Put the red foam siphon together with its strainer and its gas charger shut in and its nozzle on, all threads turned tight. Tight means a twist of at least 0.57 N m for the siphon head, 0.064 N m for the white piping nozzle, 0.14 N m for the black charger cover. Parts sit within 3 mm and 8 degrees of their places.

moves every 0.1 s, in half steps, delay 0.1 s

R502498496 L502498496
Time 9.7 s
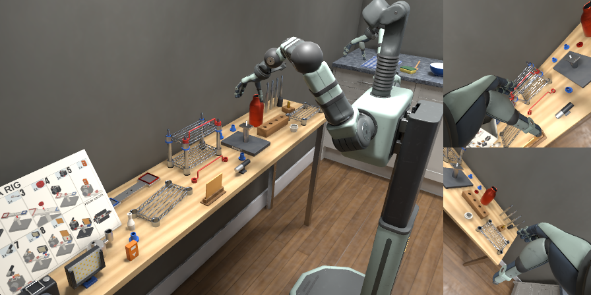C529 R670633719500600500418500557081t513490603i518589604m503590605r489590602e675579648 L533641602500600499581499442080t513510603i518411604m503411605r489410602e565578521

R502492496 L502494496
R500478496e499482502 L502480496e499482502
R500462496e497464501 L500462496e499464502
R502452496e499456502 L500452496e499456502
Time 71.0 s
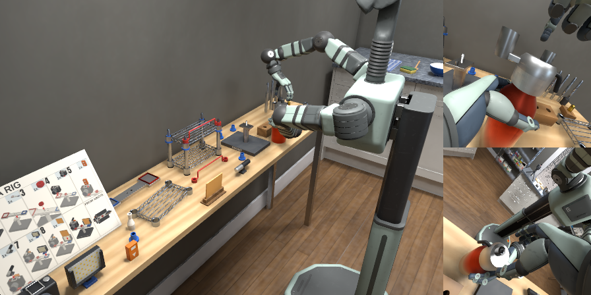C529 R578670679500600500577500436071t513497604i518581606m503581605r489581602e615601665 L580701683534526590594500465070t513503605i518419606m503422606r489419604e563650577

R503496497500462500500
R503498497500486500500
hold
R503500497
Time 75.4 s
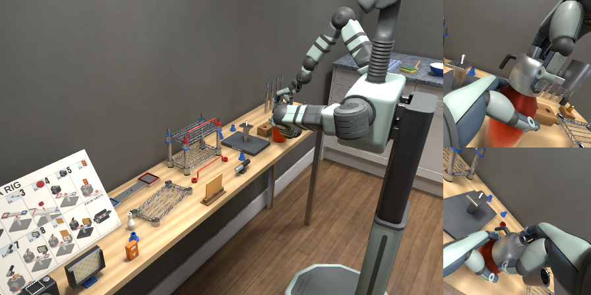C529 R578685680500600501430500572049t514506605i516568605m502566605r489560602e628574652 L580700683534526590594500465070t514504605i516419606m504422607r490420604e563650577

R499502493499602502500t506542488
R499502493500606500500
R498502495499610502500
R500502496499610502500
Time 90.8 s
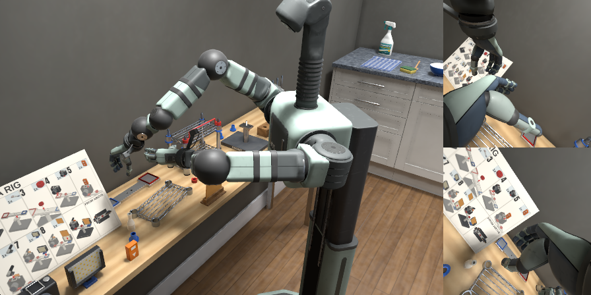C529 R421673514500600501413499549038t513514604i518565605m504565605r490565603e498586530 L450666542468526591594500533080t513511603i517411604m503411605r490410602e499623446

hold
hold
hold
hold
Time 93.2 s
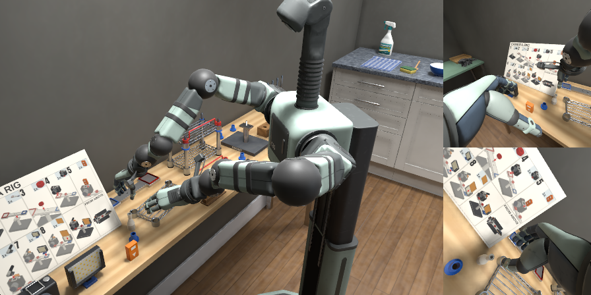C529 R423699513500600501413500549038t513514604i518565605m504565605r490565603e489604526 L465666463479577561594499534080t513511603i517411604m503411605r490410602e544600394

R504532500 L522496396475500492500
L521496398476500490500
L521496398476500490500e552516481
L523498399476500490500
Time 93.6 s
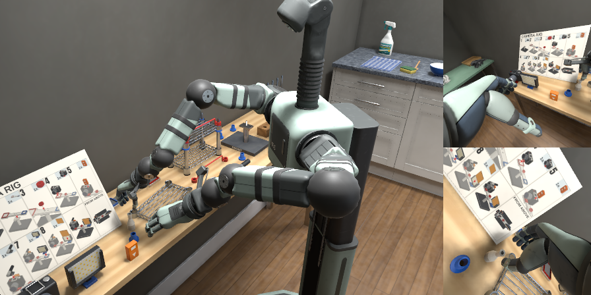C529 R424705513500600501413499549038t513514604i518565605m504565605r490565603e488607525 L468666442483586548594500534080t513511603i517411604m503411605r490410602e555601389

L522498396475500492500
R503498503 L522498396475500492500
L522498396477500492500
L521498398476500490500
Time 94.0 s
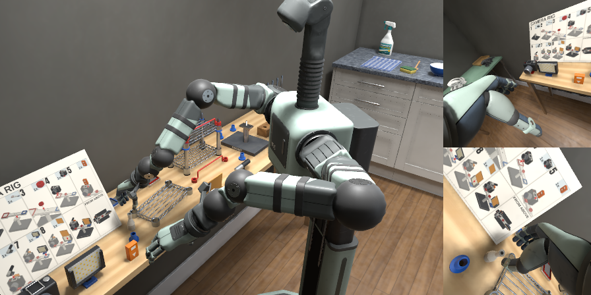C529 R424705513500600501413500549038t513514604i518565605m504565605r490565603e488607526 L473666416489595531594500533080t513511603i517411604m503411605r490410602e567607386

L521498398476500490500
L521498398475500492500
L523498399475500492500
L522498401478500491500
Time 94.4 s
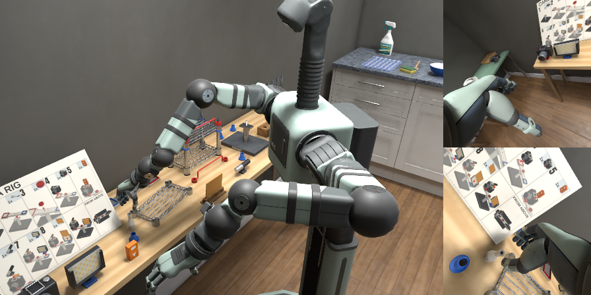C529 R424705513500600501413500549038t513514604i518565605m504565605r490565603e488607526 L477666396495599516594500533080t513511603i517411604m503411605r490410602e570608385

L519498419480500491500
L513498443483500495500
L507498473
hold
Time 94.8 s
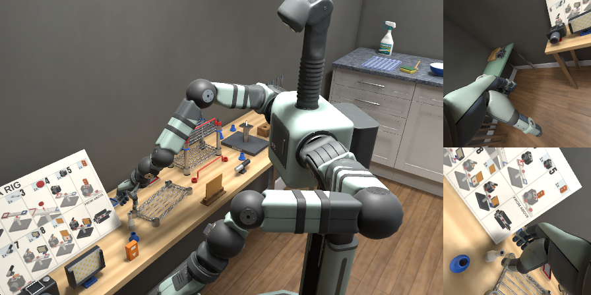C529 R424705513500600501413500549038t513514604i518565605m504565605r490565603e488607526 L480666377500600502594499533080t513511603i517411604m503411605r490410602e571608385

L503496503
hold
R501502503
R499526502
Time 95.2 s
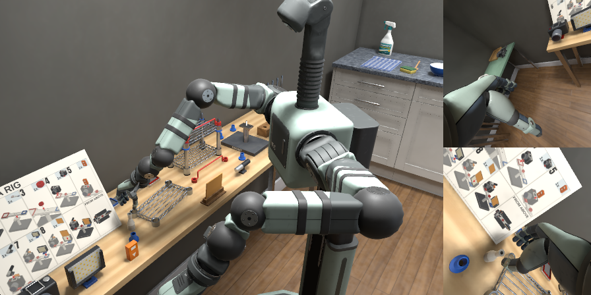C529 R424705513500600501413500549038t513514604i518565605m504565605r490565603e488607526 L480666376500600500594500533080t513511603i517411604m503411605r490410602e571608385

R497554501
R499566502e483568499
R501566503e485568505 Le494502499
R500562504
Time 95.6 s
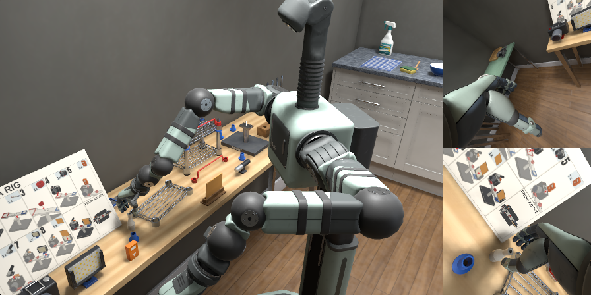C529 R423716513500600501413500549038t513514604i518565605m504565605r490565603e485619526 L480666376500600500594500533080t513511603i517411604m503411605r490410602e571609385

R503556503
R504532502
R504510502
hold
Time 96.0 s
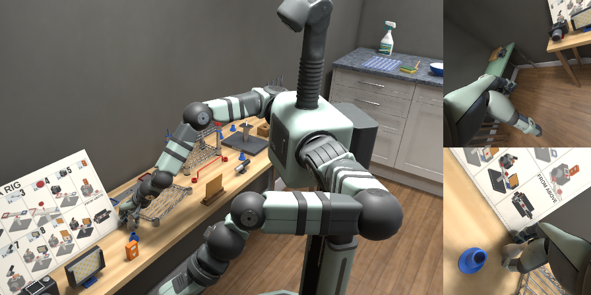C529 R423726513500600501413499549038t513514604i518565605m504565605r490565603e485626525 L480666376500600500594500533080t513511603i517411604m503411605r490410602e571609385

hold
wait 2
R500498504
hold
hold
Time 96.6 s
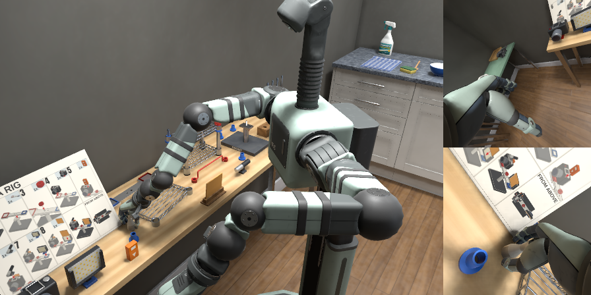C529 R423726513500600501413499549038t513514604i518565605m504565605r490565603e485626525 L480666376500600500594500533080t513511603i517411604m503411605r490410602e571609385

hold
R503502503t500503500i500497500m500497500r500496500
R504506502t500505500i500495500m500495500r500494500
R504506502r500494500
Rt500504500i500495500m500495500r500494500
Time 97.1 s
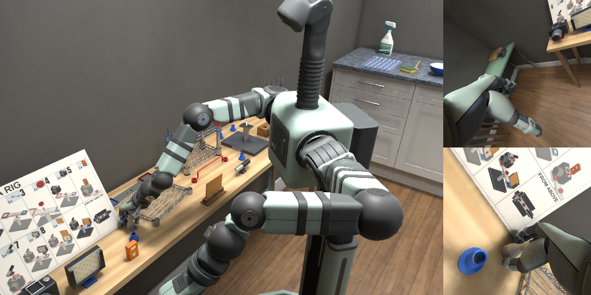C529 R423727513500600501413500549032t513517604i518561605m504561605r490560603e485627525 L480666376500600500594500533080t513511603i517411604m503411605r490410602e571609385

Rt500504500i500495500m500495500r500494500
Ri500495500m500495500r500494500
Rt500504500i500495500m500495500r500494499
Rt500499500i500501500m500495500r500494499
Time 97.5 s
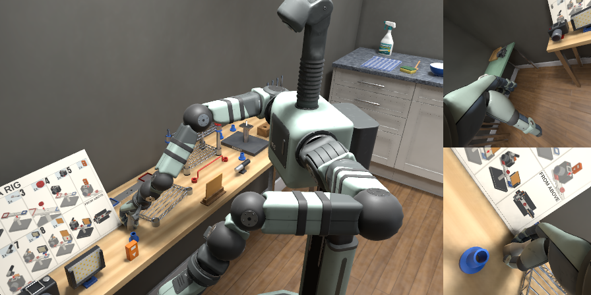C529 R423727513500600501413499549023t513520604i518556605m504556605r490553603e485627525 L480666376500600500594500533080t513511603i517411604m503411605r490410602e571609385

Rt500505499i500498499m500500499r500498500
Rt501513497i500494498m500499499
R501496503t501519494i499491497m500497498
R501490503t501513496i499493498
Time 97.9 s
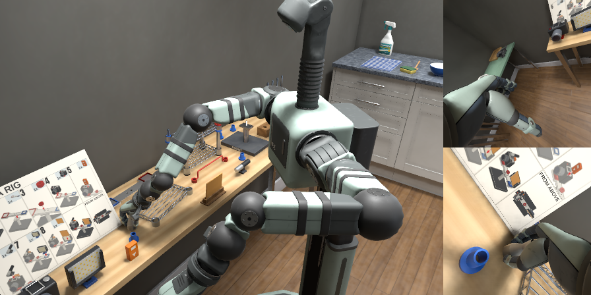C529 R423727513500600501413499549021t513522604i518555605m503556605r490550602e485627525 L480666376500600501594500533080t513511603i517411604m503411605r490410602e571609385

R503466503t501512497i499491498m500495498
R503444503m500494498 L503498503
R504430502
R506426502i500492498
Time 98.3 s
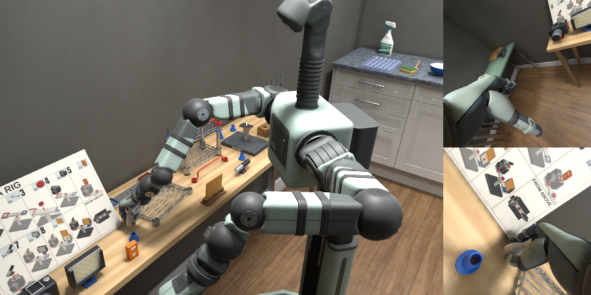C529 R423721513500600501413499549020t513522604i517555605m503556605r490550602e485621526 L480666376500600500594500533080t513511603i517411604m503411605r490410602e571609385

R505416504
R505408504
R507402503
R507400503
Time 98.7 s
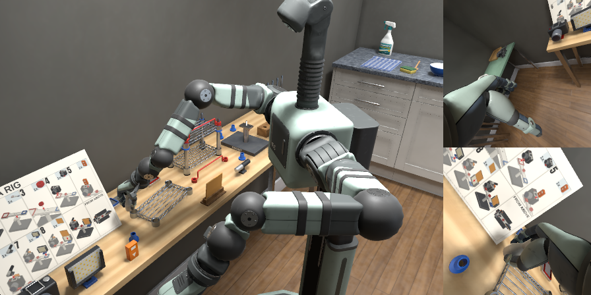C529 R424703513499600500413499549020t512522604i518555605m503555605r490550602e487606528 L480666376500600501594500533080t513511603i517411604m503411605r490410602e571609385

R507400503
R507404503
R507416503
R507432505
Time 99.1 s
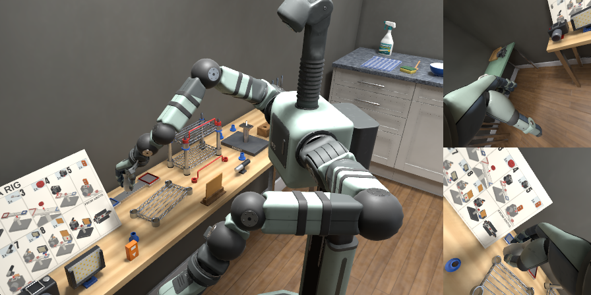C529 R425680513499600500413499549020t512522604i518555605m503555605r490550602e494589532 L480666376500600501594500533080t513511603i517411604m503411605r490410602e571609385

R505462504
R501486503
hold
hold
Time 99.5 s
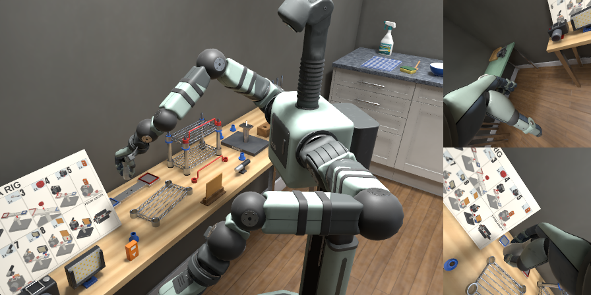C529 R425673513500600500413500549020t512522604i518555605m503555605r490550602e496586532 L480666376500600500594500533080t513511603i517411604m503411605r490410602e571609385

hold
hold
B499499499
B494495497
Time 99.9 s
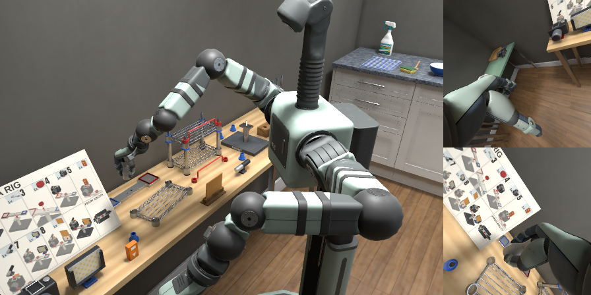C529 R425673513500600501413500549020t512522604i518555605m503555605r490550602e496586533 L480666376500600501594500533080t513511603i517411604m503411605r490410602e571609385

B488490493
B481484490
B475479486
B469474483
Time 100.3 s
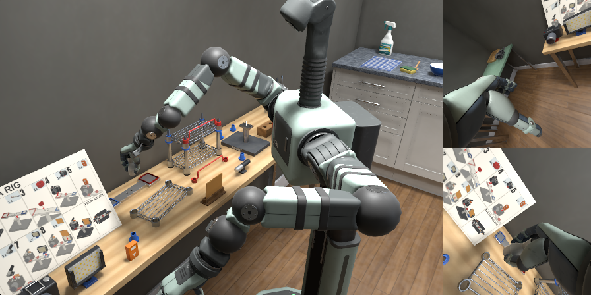C529 R430673522500600501414500551020t512522604i518555605m503555605r490550602e500586539 L481666384500600501595500531080t513511603i517411604m503411605r490410602e573609389

B464470479
B459467477
B455464474
B451461472
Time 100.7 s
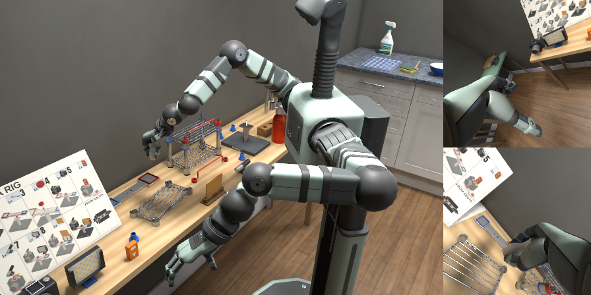C529 R446673552500600501418500557020t512522604i518555605m503555605r490550602e519586565 L488666410500600501597500524080t513511603i517411604m503411605r490410602e580609410

B448458471
B446456470
B445455469
R503498503 B444455468
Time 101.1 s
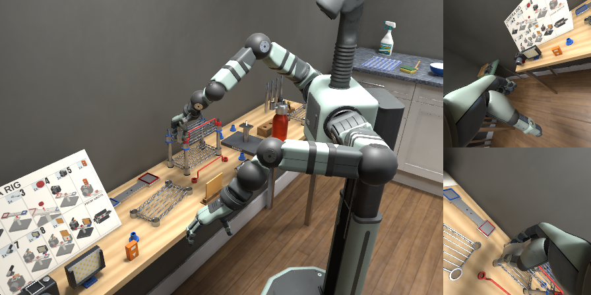C529 R470673586500600500424500565020t512522604i518555605m503555605r490550602e543586593 L498666442500600500599500515080t513511603i517411604m503411605r490410602e590609433

B444455469
B445456469
B447458470
B450460471
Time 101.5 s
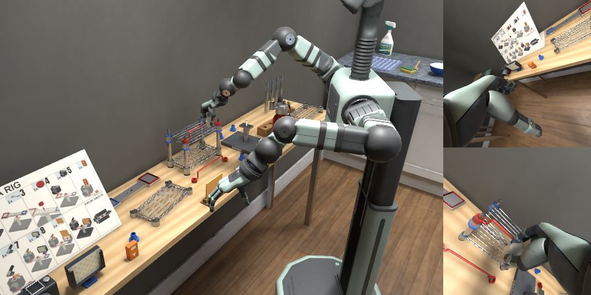C529 R493673616500600500429500571020t512522604i518555605m503555605r490550602e563586612 L510666469500600500600500507080t513511603i517411604m503411605r490410602e599609450

B453462474
B457464476
B462468478
B467473481
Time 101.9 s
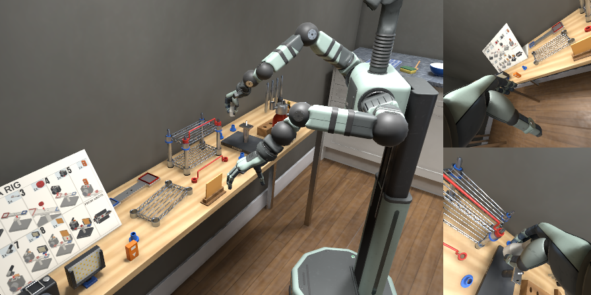C529 R521673644500600500435500576020t512522604i518555605m503555605r490550602e593586637 L525666496500600500600500499080t513511603i517411604m503411605r490410602e613609473

B472477484
B478482487
B484487491
B491492495
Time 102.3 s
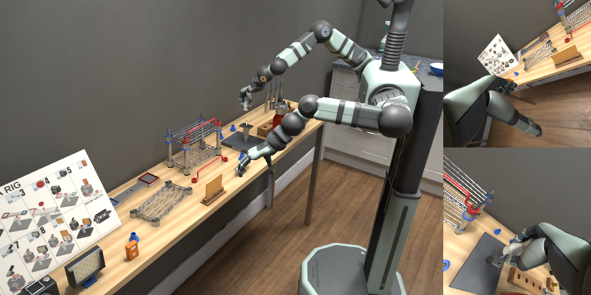C529 R534673656500600500439500579020t512522604i518555605m503555605r490550602e606586647 L532666509500600500600500495080t513511603i517411604m503411605r490410602e619609481

hold
hold
Rm501496499
hold
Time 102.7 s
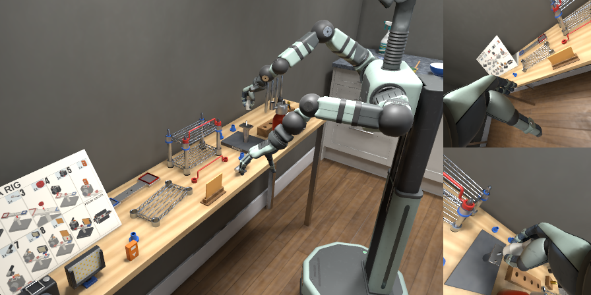C529 R534673657500600501439500579020t512522604i518555605m503555605r490550602e607586647 L532666509500600501600500494080t513511603i517411604m503411605r490410602e619609482

hold
hold
hold
hold
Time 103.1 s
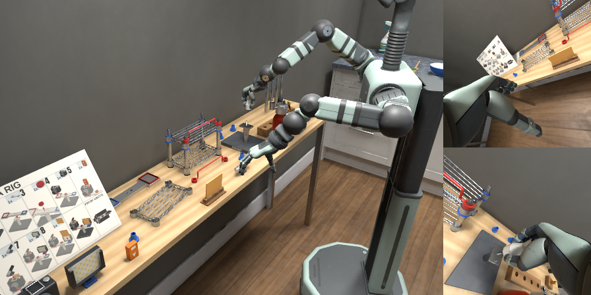C529 R535673657500600501439499579020t512522604i518555605m504555605r490550602e607586648 L533666510500600500600500494080t513511603i517411604m503411605r490410602e620609482

hold
hold
R516470509500490500500 L512500533506500501500
R533442519500480500500 L524502567513500499500
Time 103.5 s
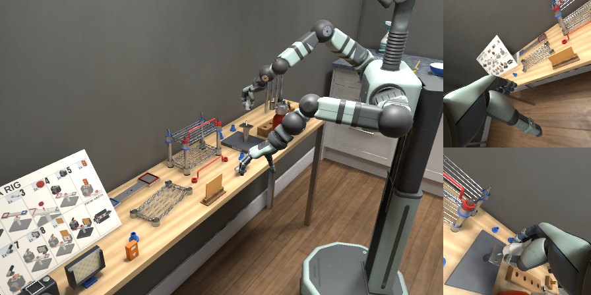C529 R535673657500600501438500579020t512522604i518555605m504555605r490550602e607586648 L532666510500600501600500494080t513511603i517411604m503411605r490410602e620609482

R554436532500470500500t501513496i499491497 L531504591520500500500
R571450539500464500500 L534504604524500499500
R581472545500462500500 L533508605526500500500
R584490547501462498500t502514496m500495498 L532510605528500501500
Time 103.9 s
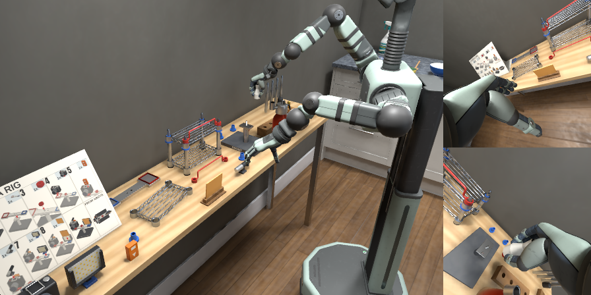C529 R547661663500600501422499562020t512522604i517555605m504555605r490550602e620572658 L539668530501599516600500494080t513511603i517411604m503411605r490410602e619609482

R586500547501462498500 L530510604529500499500
R586500547500462500500t502516496i500490497m500494498 L531510602527500498500
R587500550498462499500 L532508605527500498500
R587500550499462497500t502517495i500489496 L533508605526500500500
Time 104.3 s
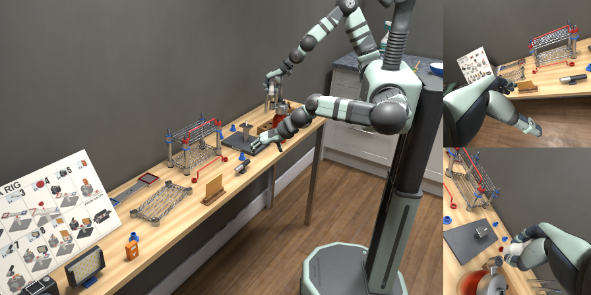C529 R567660674500600500406499535020t513522604i518554605m504555605r490550602e641565680 L546670555502593538600500495080t513511603i517411604m503411605r490410602e615607485

R581506545501460498500t502518495 L533508605526500500500
R568516535501462498500 L532510605528500501500
R539532521500468500500 L531510602529500499500e451500534
R514544508500470500500 L529512601527500498500e443504541
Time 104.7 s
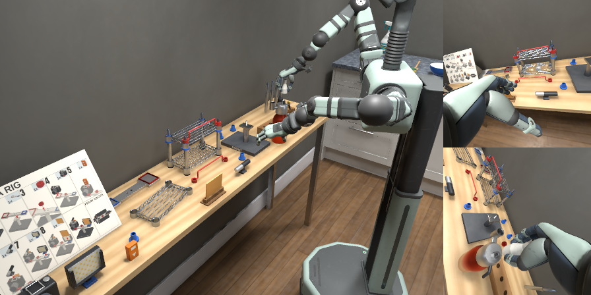C529 R580663681500600500401500511020t513523604i518554605m504555605r490550602e655568693 L553672576503585553600500495080t513511603i517411604m503411605r490410602e608605490

R504532502501460498500 L529514601526500500500
R502510501501446498500 L528512603526500500500
R504498500501424498500 L532510603528500501500
R506498501501406498500e504538536 L536510604528500501500
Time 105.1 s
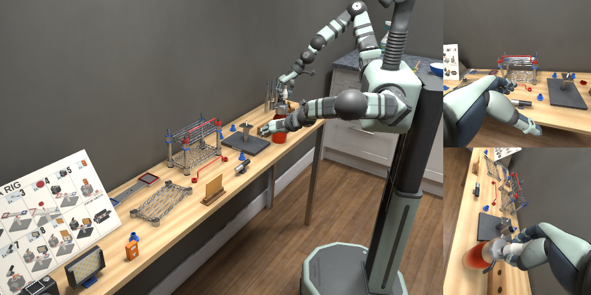C529 R581668681501600500405501469020t513523604i518554605m504555605r490550602e659577706 L560675601504571570600500495080t513511603i517411604m503411605r490410602e592607504

R506498502500398500500 L534512604527500498500
R504498502500396500500 L530512604527500498500
R503500499502396501500 L529516601526500500500
R502498496500396500500 L528520599528500501500e454582578
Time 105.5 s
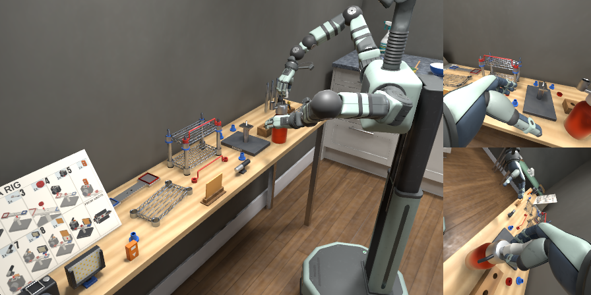C529 R581668682500600501452500412020t513523604i518554605m504555605r490550602e652581707 L567677624504556583600500495080t513511603i517411604m503411605r490410602e580617522

R503496497501396498500 L529524595528500501500e464598580
R505498498501396498500 L529530590528500501500
R503498497501396498500 L527536585526500500500
R503498497501398498500 L523542579527500498500
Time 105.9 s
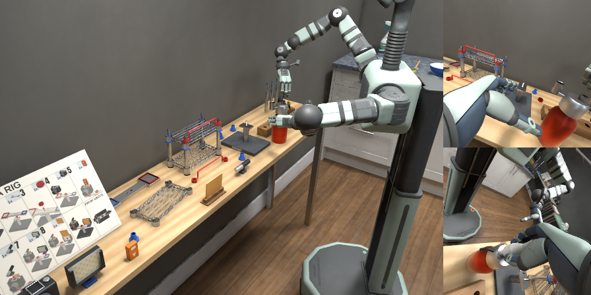C529 R581668682500600500517500402020t513523604i518554605m504555605r490550602e638581701 L572682642505541591600500495080t513511603i517411604m503411605r490410602e575632535

R503498497500398500500 L523546575524500499500
R503498497500398500500 L522548570519500502500
R501498498501396498500 L520544565511500500500
R501500498503400499500 L518536555504500500500
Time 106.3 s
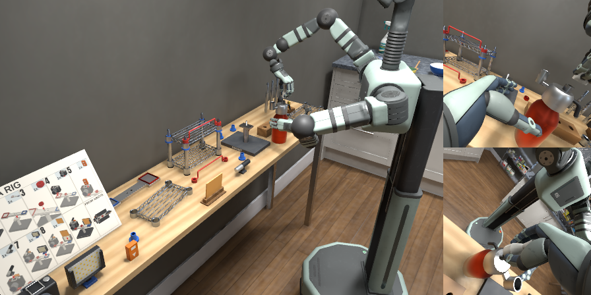C529 R581668682500600500581500441020t513523604i518554605m504555605r490550602e621580683 L577692659505527596600500495080t513511603i517411604m503411605r490410602e578650554

R500498496503416499500e452516388 L510520533
R502498496500436500500 L505506509
R502498496500462500500
hold
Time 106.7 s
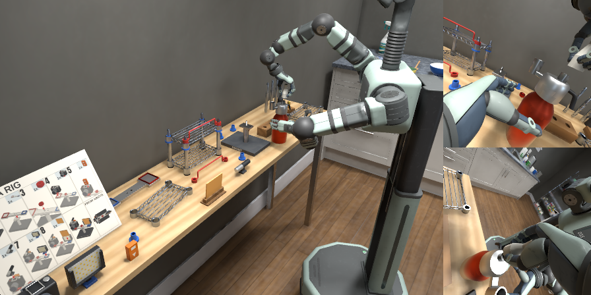C529 R581668682500600500600500495020t513523604i518554605m504555605r490550602e610582657 L579696665505526597600500495080t513511603i517411604m503411605r490410602e581655562

hold
hold
hold
R503498499
